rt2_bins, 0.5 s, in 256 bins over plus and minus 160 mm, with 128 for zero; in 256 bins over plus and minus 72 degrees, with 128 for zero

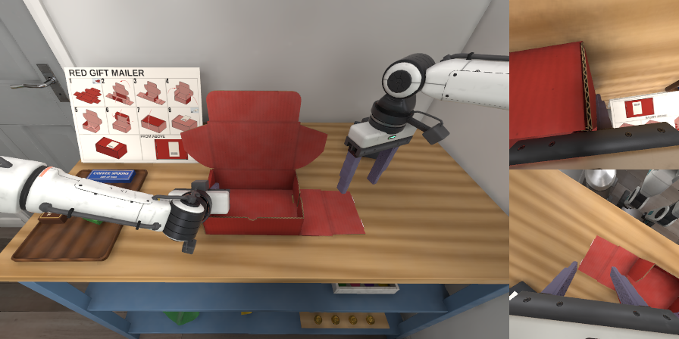R 528 -254 964, 0 1 -100, -35 94 1, 81. L 582 120 883, 80 -1 -59, 2 100 0, 9. Base. Head 0 44. Camera 151 0 1371, 72 0 -69, 0 -100 0

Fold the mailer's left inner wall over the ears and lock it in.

0 138 111 123 128 128 102 95 134 136 128 128 128 129 255 128 128 128 128 128
